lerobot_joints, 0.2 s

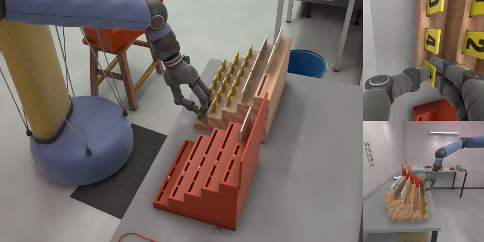R joints 103 71 -120 107 -55 -16 132, 745 -557 53, 37 -7 -92, 91 -16 38, 0, tips 0 -1 172, 15 19 180, -15 19 180. Torso joints 731. Base. Camera 938 -1644 1054, -16 71 -69, 98 18 -4
{"j1.pos": 103.0, "j2.pos": 71.2, "j3.pos": -120.2, "j4.pos": 106.6, "j5.pos": -55.5, "j6.pos": -16.1, "j7.pos": 131.9, "grip.pos": 0, "thumb_x.pos": 0.0, "thumb_y.pos": -1.2, "thumb_z.pos": 172.0, "index_x.pos": 15.2, "index_y.pos": 18.6, "index_z.pos": 180.5, "middle_x.pos": -15.2, "middle_y.pos": 18.6, "middle_z.pos": 180.2, "t1.pos": 731.4, "forward.pos": 0.0, "left.pos": 0.0, "turn_left.pos": 0.0}

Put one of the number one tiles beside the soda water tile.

{"j1.pos": 103.4, "j2.pos": 71.3, "j3.pos": -119.8, "j4.pos": 106.8, "j5.pos": -56.3, "j6.pos": -15.9, "j7.pos": 132.1, "grip.pos": 0, "thumb_x.pos": 0.0, "thumb_y.pos": 7.7, "thumb_z.pos": 167.1, "index_x.pos": 15.2, "index_y.pos": 10.6, "index_z.pos": 178.7, "middle_x.pos": -15.2, "middle_y.pos": 11.0, "middle_z.pos": 178.4, "t1.pos": 731.4, "forward.pos": 0.0, "left.pos": 0.0, "turn_left.pos": 0.0}
